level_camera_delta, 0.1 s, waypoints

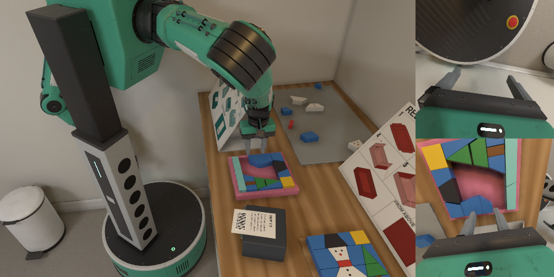R 138 665 734, -1 100 -1, -99 -1 -11, 42. L -520 1126 1123, 0 100 -1, -99 0 -11, 110. Base. Camera 1593, -3 63 77, 100 5 0

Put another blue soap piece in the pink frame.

R586498510500477500500 L501499500500500500500 B500500500
